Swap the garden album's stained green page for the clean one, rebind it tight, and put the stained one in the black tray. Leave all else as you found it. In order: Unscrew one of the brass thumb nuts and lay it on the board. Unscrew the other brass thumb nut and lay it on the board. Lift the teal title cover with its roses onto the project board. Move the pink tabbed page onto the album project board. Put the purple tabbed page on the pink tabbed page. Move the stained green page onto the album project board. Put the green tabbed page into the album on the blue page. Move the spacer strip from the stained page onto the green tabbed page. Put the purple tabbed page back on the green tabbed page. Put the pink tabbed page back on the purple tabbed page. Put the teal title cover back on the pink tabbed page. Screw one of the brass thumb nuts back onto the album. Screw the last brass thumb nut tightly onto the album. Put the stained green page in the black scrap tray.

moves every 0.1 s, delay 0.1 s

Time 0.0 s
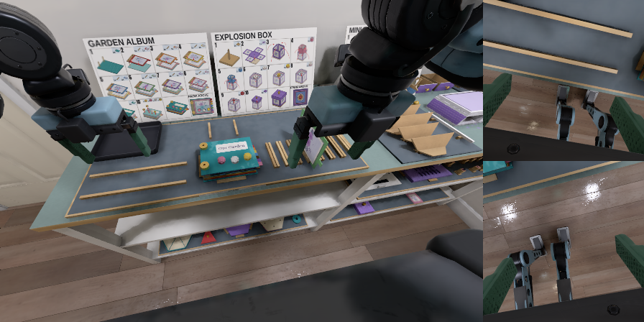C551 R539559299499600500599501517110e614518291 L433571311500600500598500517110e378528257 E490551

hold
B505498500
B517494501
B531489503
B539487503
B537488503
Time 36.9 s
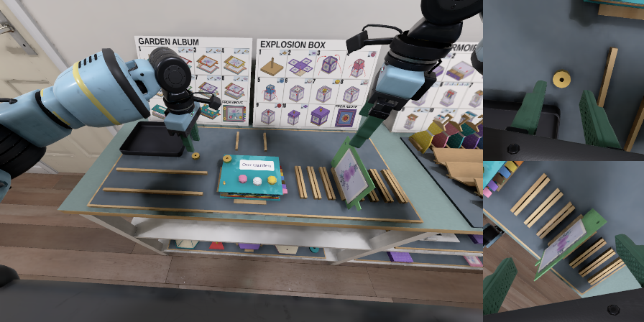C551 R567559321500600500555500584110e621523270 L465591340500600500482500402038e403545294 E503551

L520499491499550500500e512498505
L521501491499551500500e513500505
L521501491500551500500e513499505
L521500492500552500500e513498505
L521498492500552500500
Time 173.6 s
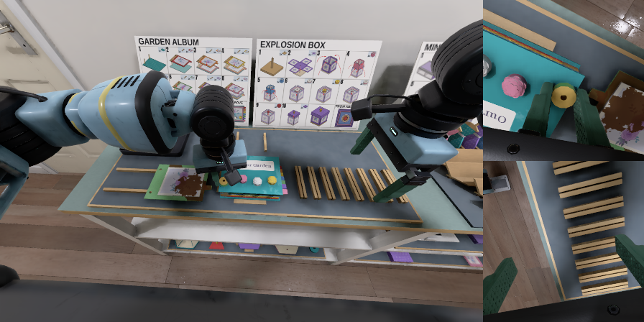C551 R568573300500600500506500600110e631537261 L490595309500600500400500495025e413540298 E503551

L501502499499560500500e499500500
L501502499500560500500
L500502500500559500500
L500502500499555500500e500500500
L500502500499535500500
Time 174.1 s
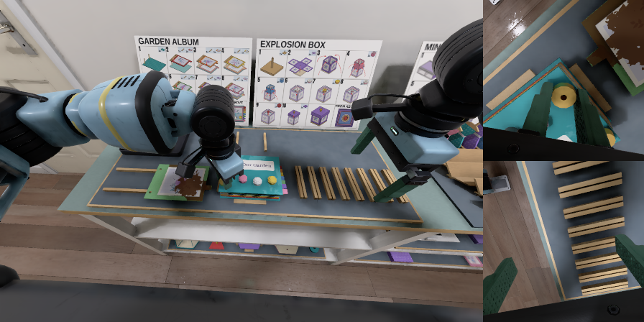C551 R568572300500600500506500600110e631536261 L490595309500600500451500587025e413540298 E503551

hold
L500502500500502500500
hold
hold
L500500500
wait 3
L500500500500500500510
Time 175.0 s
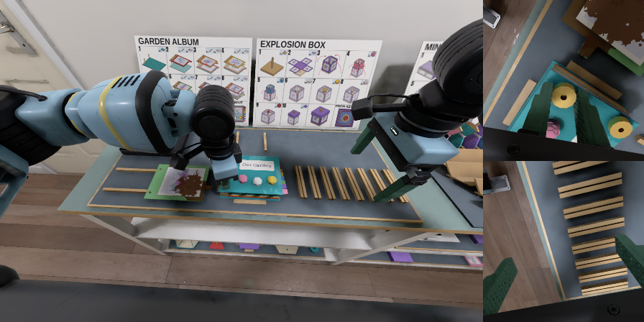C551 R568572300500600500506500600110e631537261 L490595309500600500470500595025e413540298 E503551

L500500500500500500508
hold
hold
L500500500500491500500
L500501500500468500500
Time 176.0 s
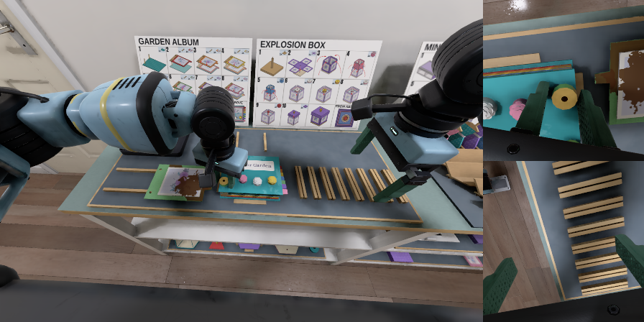C551 R568573300500600500506500600110e631537261 L490596309500600500404500528033e413540298 E503551

L500500500500442500500
L500500500500442500500
L500500500500441500500e500498500
L500500500500441501500
L500499500500442501500
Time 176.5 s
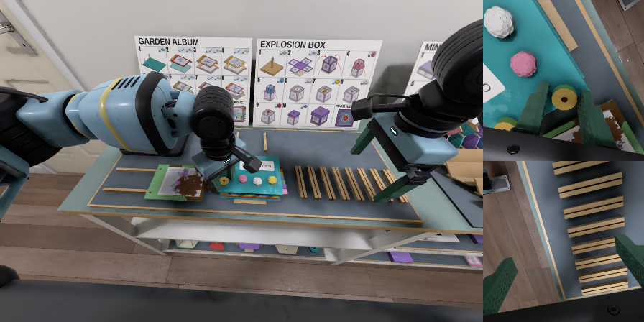C551 R568573300500600500506500600110e631537261 L490596309500600500432500426033e413540298 E503551

L500500500500442500500e500500500
L500500500500442500500
L500499500500442500500
L500500500500442500500e500499500
L500500500500442500500
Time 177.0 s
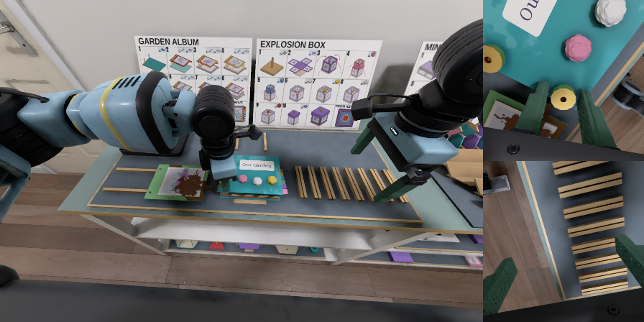C551 R568573300500600500506500600110e631537261 L490595309500600500535500406033e413540298 E503551

L500500500500442500500
L500500500500441500500e500499500
L499500500500441500500
L500499500500442500500
L500500500500442500500e500499500
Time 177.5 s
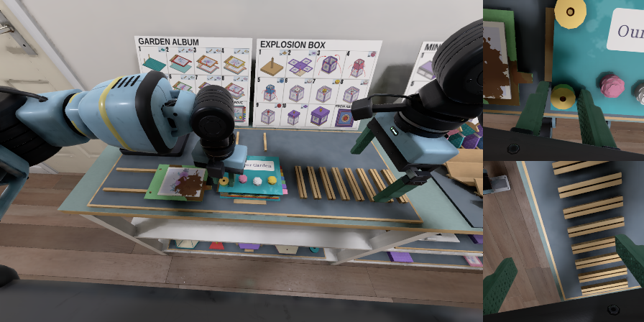C551 R568573300500600500506500600110e631537261 L490596309500600500600500490033e413540298 E503551

L500500500500442500500
L500500500500442500500
L500500500500442500500e500500500
L500500500500442500500
L500499500500451500486
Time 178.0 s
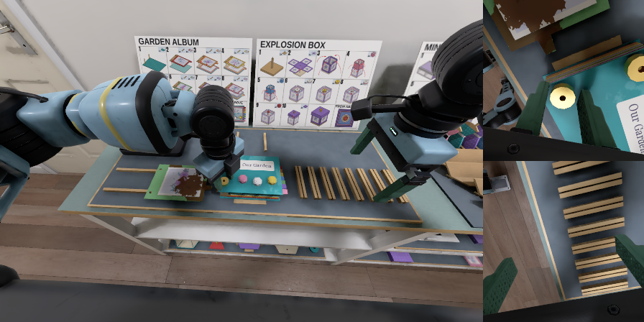C551 R568573300500600500506500600110e631537261 L490596309500600500554500584033e413540298 E503551

L500500500500473500500
hold
hold
L500500500500510500500e500496500
L500500500500532500500
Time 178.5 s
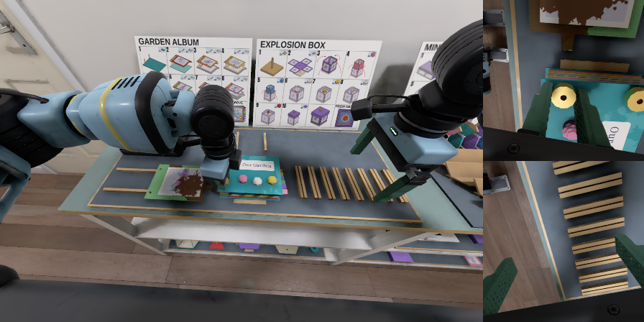C551 R568573300500600500506500600110e631537261 L490595309500600500523500597025e413541298 E503551

L500500500500550500500
L500500501500557500500e500499500
L500500501500558500500
L500500501500558500500
L501500501500559500500e499499500
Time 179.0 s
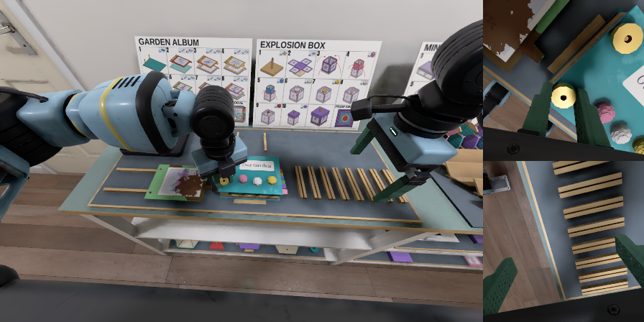C551 R568573301500600500506500600110e631537261 L490596309500600500593500536025e413540299 E503551

L501500501500559500500
L501500501500558500500
L501500501500558500500e499499500
L501500501500558500500
L501500501500558499500
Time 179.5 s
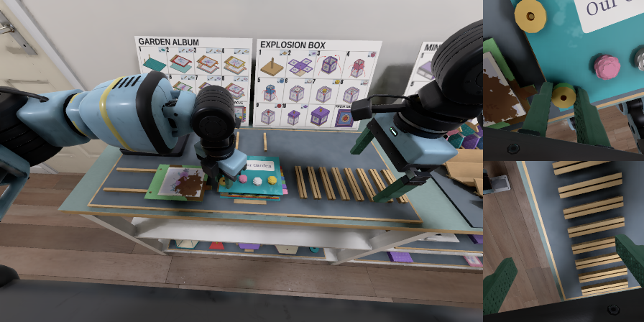C551 R568573300500600500506500600110e631537261 L490596309500600500581500441025e413540298 E503551

L501500501500558499500e500499500
L501500501500558500500
L501500500500559500500
L501500500500559499500e501500500
L501500500500558499500
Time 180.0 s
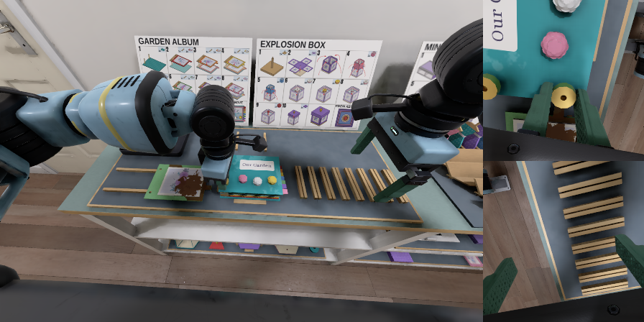C551 R568572300500600500506500600110e631536261 L490595309500600500472500404025e413540298 E503551

L501500500500558500500
L501500500500558500500e500499500
L501500500499558500500
L501500500499558500500
L501500500500559499500e500499500
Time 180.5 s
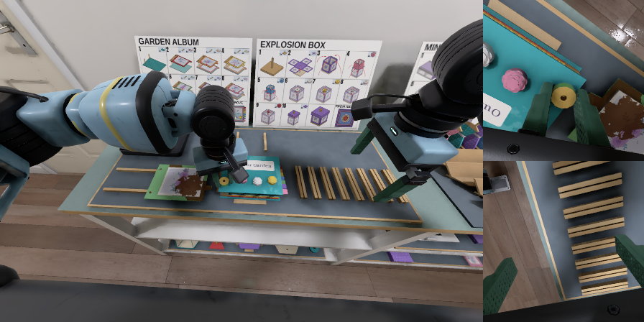C551 R568573300500600500506500600110e631537261 L490596309500600500402500481025e413540298 E503551

L501500500500559499500
L501500500500558500500
L500500500500558500500e500500500
L500500500499558499500
L500500500499549500500
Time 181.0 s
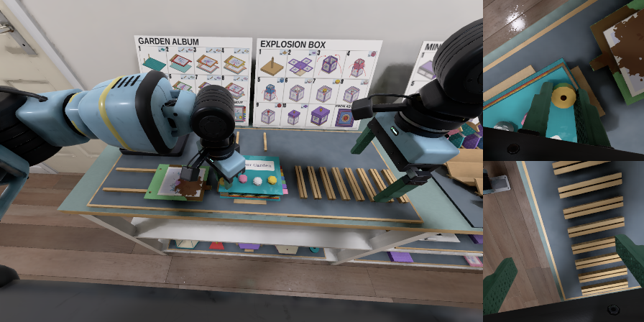C551 R568572300500600500506500600110e631536261 L490595309500600500439500580025e413540298 E503551

L500500500500527500500
L500500500500508500510
L500500500500501500508
hold
hold
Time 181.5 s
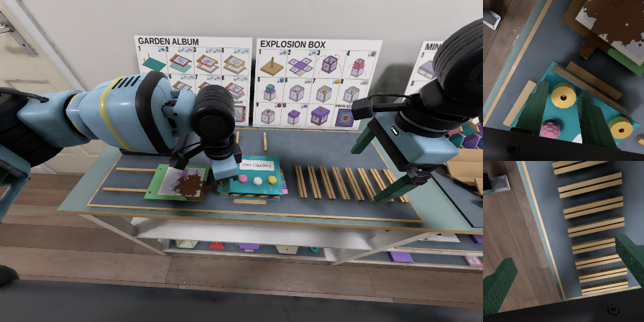C551 R568572300500600500506500600110e631536261 L490595309500600500471500596033e413540298 E503551

L500500500500490500500e500497500
L500500500500468500500
L500500500500449500500
L500501500500442500500e500499500
L500500501500442500500
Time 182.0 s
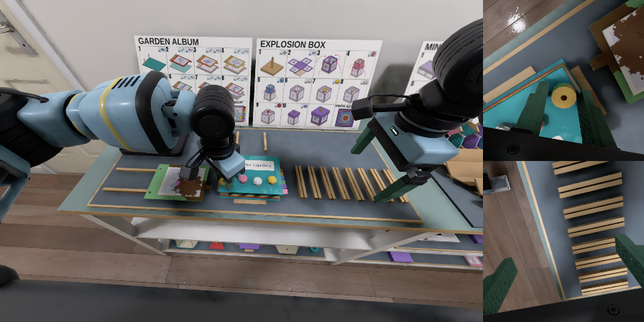C551 R568572300500600500506500600110e631536261 L490595309500600500425500566033e413540298 E503551

L500500500500442500500
L500500500500442500500e500499500
L500500500500442500500
L500500500500442501500
L500500500500442501500e500499500
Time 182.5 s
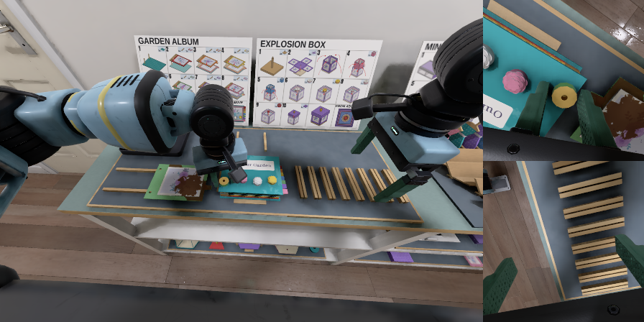C551 R568572300500600500506500600110e631536261 L490595309501600500407500463033e413540298 E503551

L500500500501442500500
L500500500501442500500
L500500500500451500500e500500500
L500500500500473500500
L500500500
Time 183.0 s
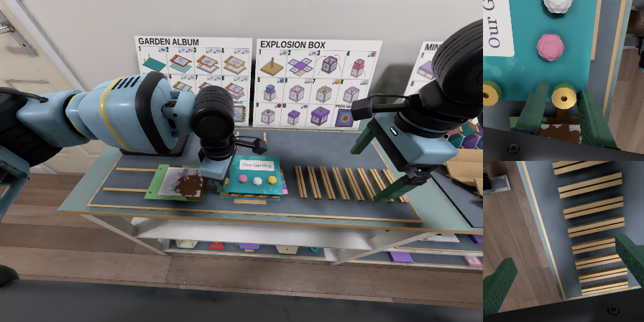C551 R568573300500600500506500600110e631537261 L490596309500600500480500402033e413540298 E503551

hold
hold
L500500500500476500500
L500500500500451500500e500499500
L500500500500442500500
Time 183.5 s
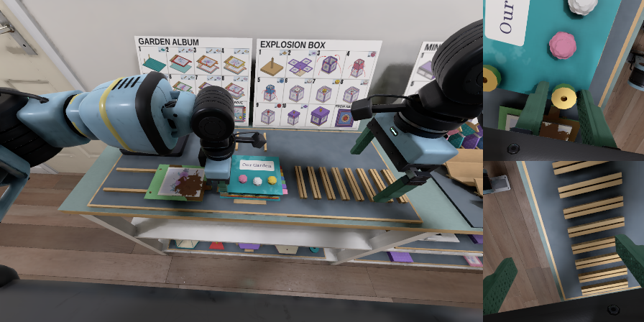C551 R568573300500600500506500600110e631537261 L490596309500600500507500400033e413540298 E503551

L500500500500442500500
L500500500500442500500e499499500
L500500500500442500500
L500500500500442500500
L500500500500441500500e500499500
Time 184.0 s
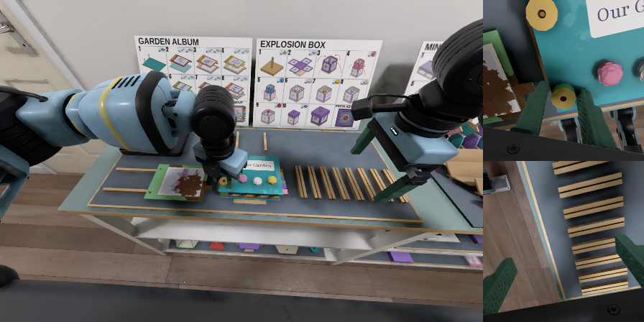C551 R568573300500600500506500600110e631537261 L490596309500600500588500452033e413540298 E503551

L500500500500441500500
L500500500500442500500
L500500500500442500500e500500500
L500500500501442500500
L500500500501442500500
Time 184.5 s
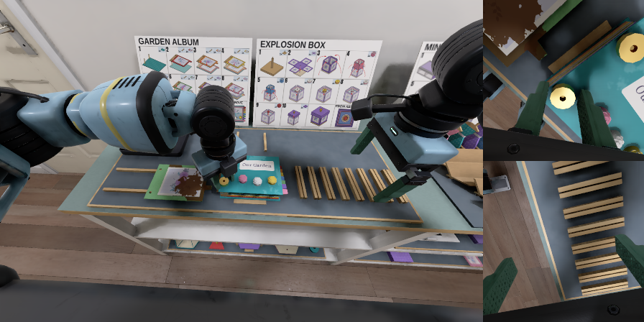C551 R568573300500600500506500600110e631537261 L490596309500600500575500566033e413540298 E503551

L500500500500446500486e500499500
L500500500500466500500
L500500500500488500500
hold
L501500500500504500500
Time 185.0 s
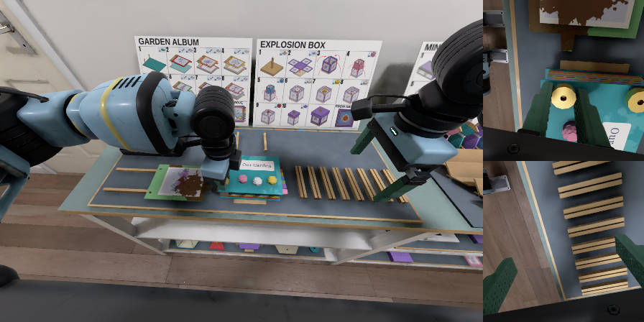C551 R568573300500600500506500600110e631537261 L490596309500600500521500598025e413540298 E503551

L501500500500525500493
L501500500500547500504
L500500500500557499500e500498500
L500500500500558499500
L501500500500558500500
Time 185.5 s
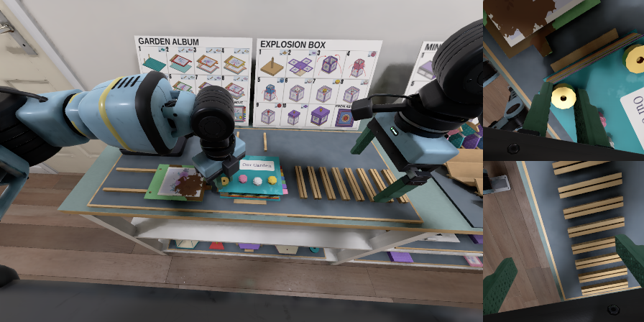C551 R568572300500600500506500600110e631536261 L490595309500600500579500561025e413540298 E503551

L501500500500558500500
L501500500500559500500e500498500
L500500501500559500500
L500500501500558500500
L501500501500558500500e500499500
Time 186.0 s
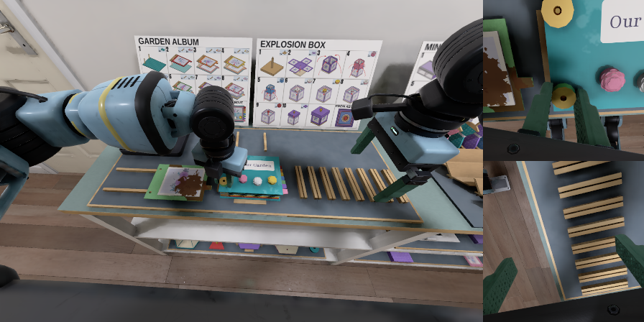C551 R568572300500600500506500600110e631536261 L490596309500600500590500456025e413540298 E503551

L501500500500558500500
L501500500500558500500
L501500500500558500500e500499500
L501500500500559500500
L501500500500559500500
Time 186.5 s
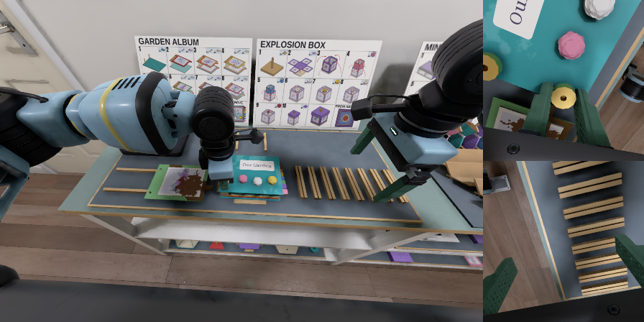C551 R568573300500600500506500600110e631537261 L490596309500600500501500400025e413540298 E503551

L501500500500558500500e499499500
L501500500500558500500
L501500500499558500500
L501500500499558500500e499499500
L501500500500558500500
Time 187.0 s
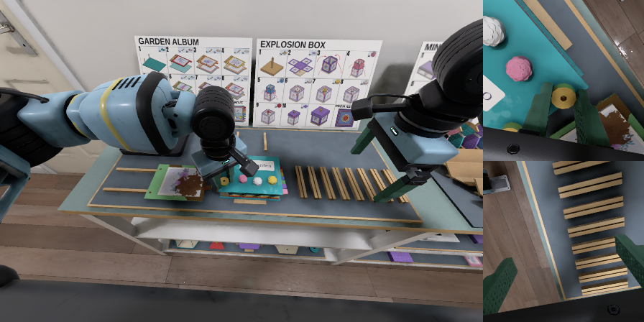C551 R568573300500600500506500600110e631537261 L490596309500600500411500454025e413540298 E503551

L501500500500559500500
L501500500500559499500e500500500
L500500501500558499500
L500500501500558500500
L500500501500558500500e501499500
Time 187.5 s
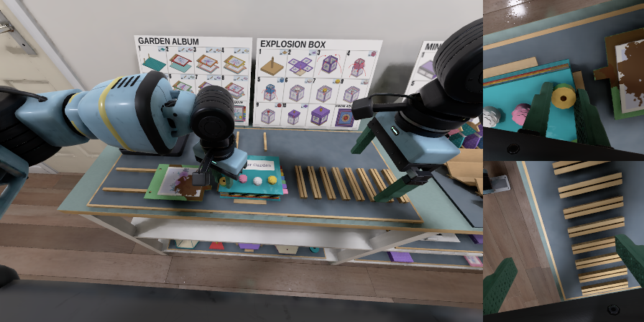C551 R568572300500600500506500600110e631536261 L490596309500600500419500559025e413540298 E503551

L501500500500554500500
L501500500500534500500
L501500500499512500510
L501500500500502500508
hold
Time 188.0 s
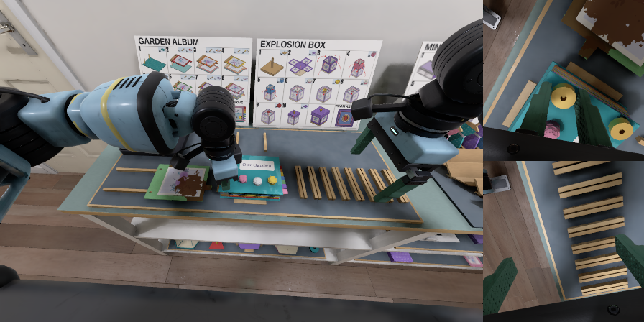C551 R568573300500600500506500600110e631537261 L490596309500600500470500595034e413540298 E503551

hold
L499500500500495500500
L499500500500475500500
L500500500500454500500e500497500
L500500500500445500500
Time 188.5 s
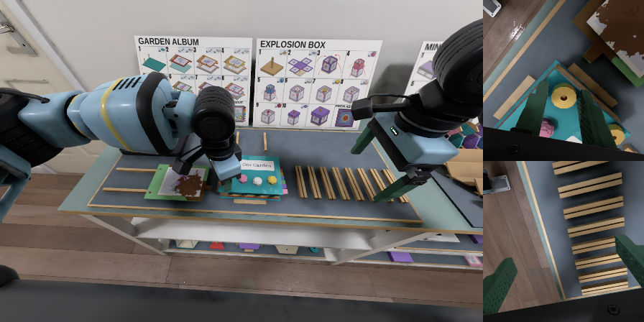C551 R568573300500600500506500600110e631537261 L490596309500600500447500585033e413541298 E503551

L500500500500443500500
L500501500500442500500e500502500
L500500501500443500500
L500500500500443500500e500498500
L500500500501442500500
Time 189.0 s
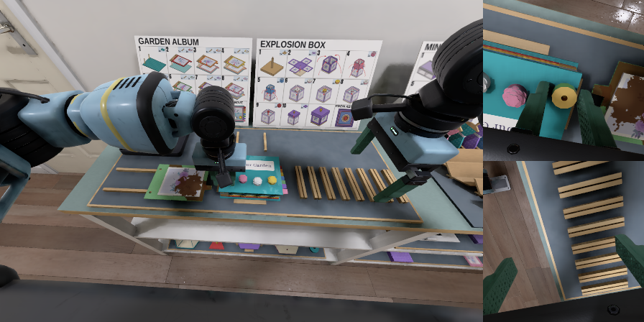C551 R568573300500600500506500600110e631537261 L490596309500600500400500493033e413540298 E503551

L500500500501443500500
L500500500500443500500e500500500
L500500500500443500500
L500500500500446500481
L500500500500467500500
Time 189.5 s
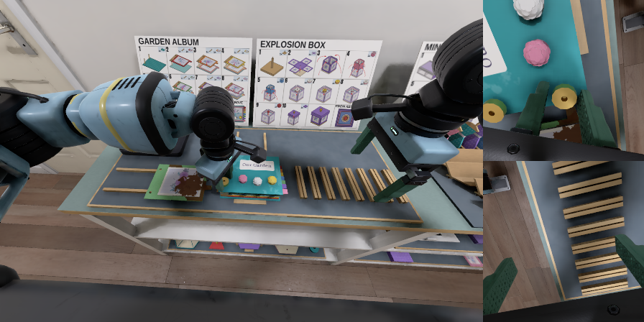C551 R568573300500600500506500600110e631536261 L490596309500600500460501409033e413540298 E503551

L500500500500489500500
L500500501500498500500
L500500501500504500500e500496500
L500500500500524500500e500496500
L500500500500545500500
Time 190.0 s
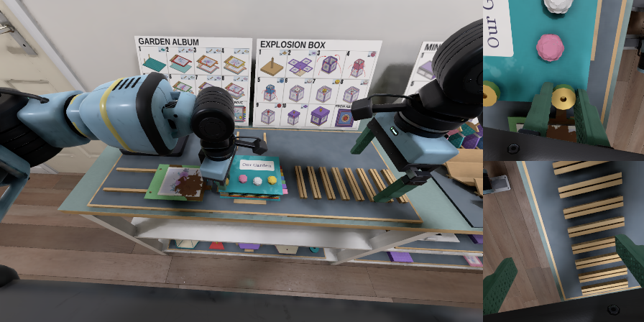C551 R568573300500600500506500600110e631537261 L490596309500600500472500404024e413540298 E503551

L500500501500554500500
L500500501500556500500e500499500
L500500501500556500500
L500500501500556500500
L500500501500552500500e500499500
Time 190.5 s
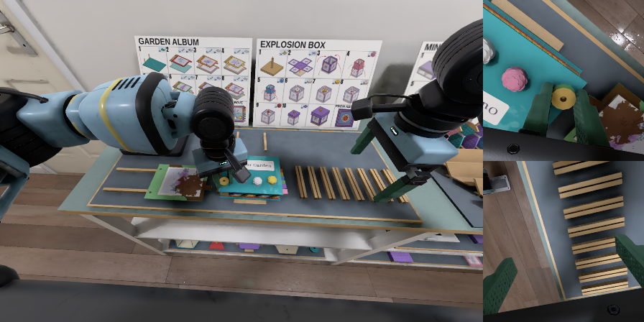C551 R568573300500600500506500600110e631537261 L490596309500600500403500475024e413540298 E503551

L500500501500547500500
L501500501500541500500
L501500501500536500500
L501500501500530500500
L501500501500524500500e500497500
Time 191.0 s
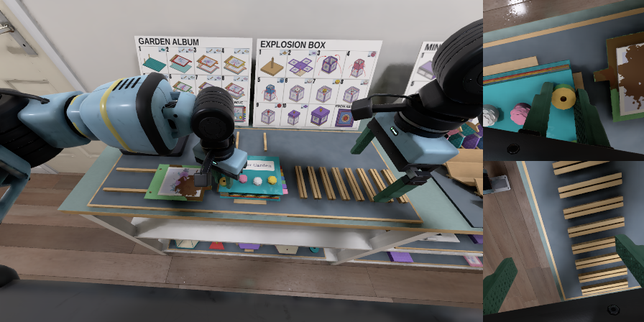C551 R568573300500600500506500600110e631537261 L490596309500600500414500551024e413541298 E503551

L501500500500515500500
hold
hold
L500500499500501500513
hold
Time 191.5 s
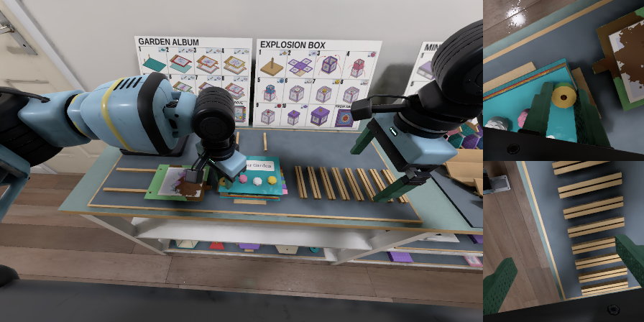C551 R568573300500600500506500600110e631537261 L490596309500600500424500565025e413540298 E503551

R500500500
hold
L500499501
L500495501
L500490500
L500486500
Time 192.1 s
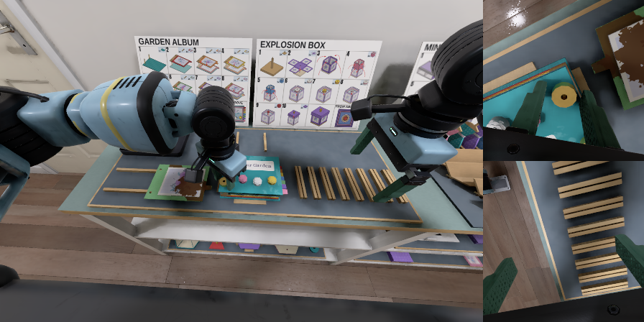C551 R568573301500600500506500600110e631537261 L490595309500600500425500566038e413540298 E503551

L499485500500498500500
L493488501500490500500
L485492502500479500540
L476497504500466500540e477496492
L469501505500456500540e472497489
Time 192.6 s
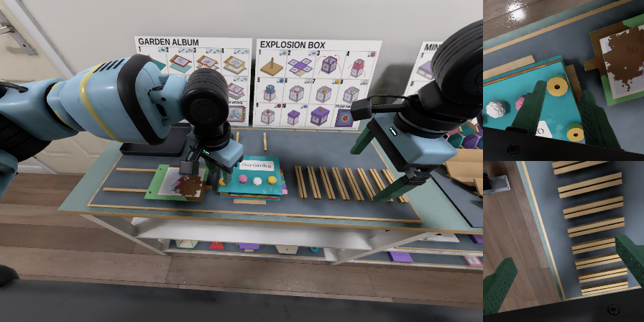C551 R568573301500600500506500600110e631537261 L487589310500600500415500553043e410537297 E503551

L466503505500452500540e470501487
L466503505500451500535e472500486
L466502505500451500500e473501485
L467501505500451500500e474499484
L467501505500451500500
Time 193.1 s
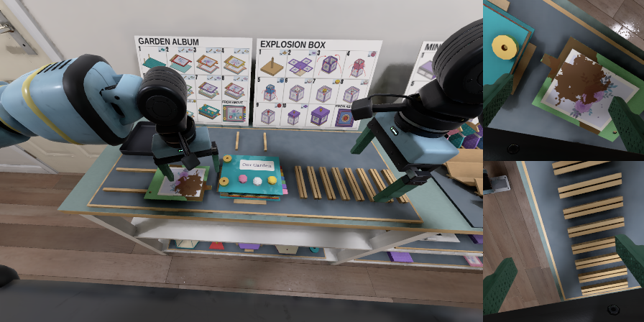C551 R568573300500600500506500600110e631536261 L471589312500600500403500476107e394536290 E503551

L466500505500452501500
L466500504499452501500
L468502504500453500500e479499482
L474513504500462500500
L481523503500473500500
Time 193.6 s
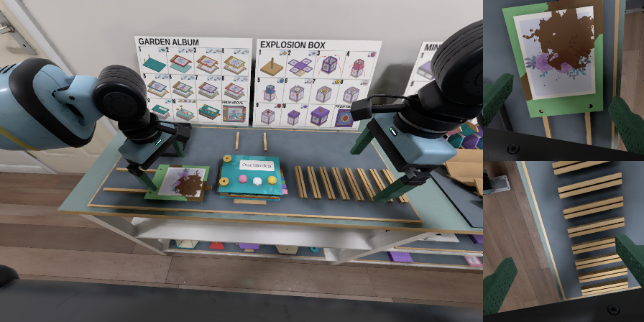C551 R568573301500600500506500600110e631537261 L450590315500600500470500405107e381537280 E503551

L490518501500485500500
L497506500
hold
hold
hold
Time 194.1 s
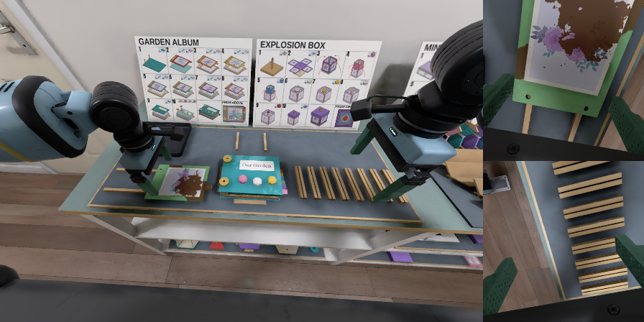C551 R568573301500600500506500600110e631537261 L445597316500600500495500400107e378540277 E503551

L501505501
L503510500
L503514500
L503515500
L502512500
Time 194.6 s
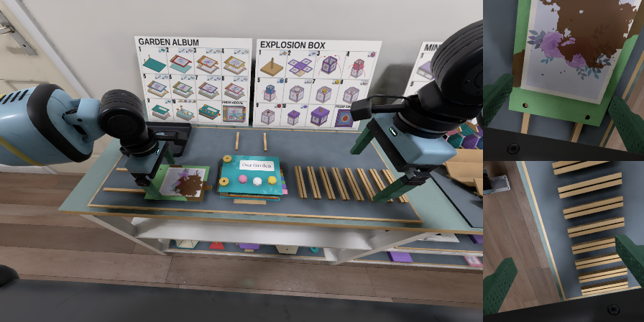C551 R568573301500600500506500600110e631537261 L446602316500600500495500400107e378541278 E503551

L501507500
L500503500
hold
L500501500500500500475
hold
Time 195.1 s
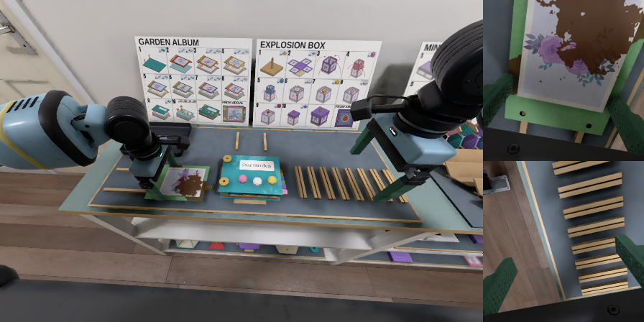C551 R568573301500600500506500600110e631537261 L447604316500600500495500400106e379543278 E503551

hold
hold
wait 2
L500497500
L500492500
L500486500
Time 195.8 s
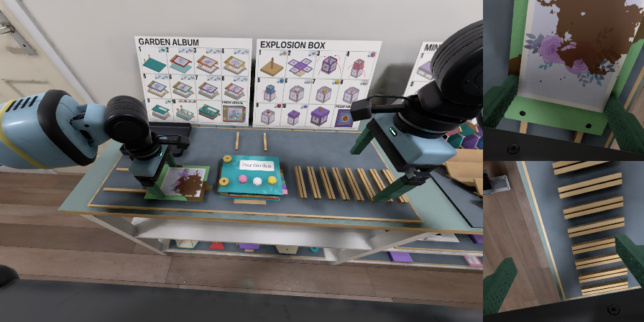C551 R568573301500600500506500600110e631537261 L447603316500600500495500400095e379543278 E503551

L499480501
L494473509e500487500
L487471519e499485499
L479480530e500492500
L473493539e501497501
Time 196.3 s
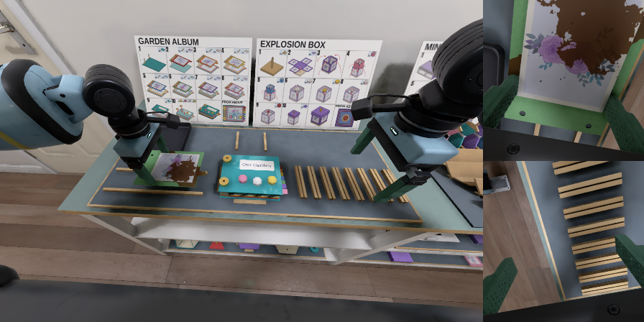C551 R568572300500600500506500600110e631537261 L443590322500600500495500400095e378537278 E503551

L471499542
L471499543
L470501542
L470501543
L471501543501501501500
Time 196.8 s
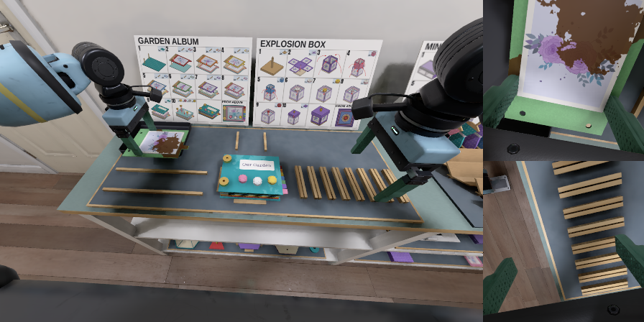C551 R568572300500600500506500600110e631536261 L427589345501600500495500400095e381537281 E503551

L472504541e520500516
L477516534e519504514
L484528525e517510512
L491529513
L497523504
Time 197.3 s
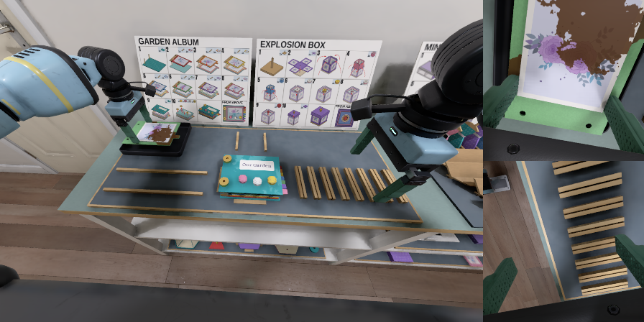C551 R568573301500600500506500600110e631537261 L415598363500600500494500400095e391540288 E503551

L500517500
L501512499500500500500
L501508500
L500506500
hold
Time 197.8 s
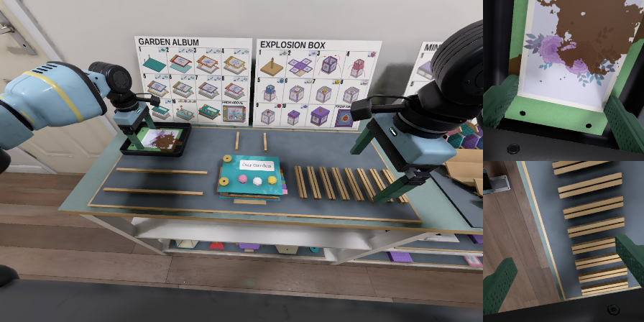C551 R568573301500600500506500600110e631537261 L414605363500600500494500400095e392544289 E503551

hold
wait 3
L500500500500500500512
hold
hold
hold
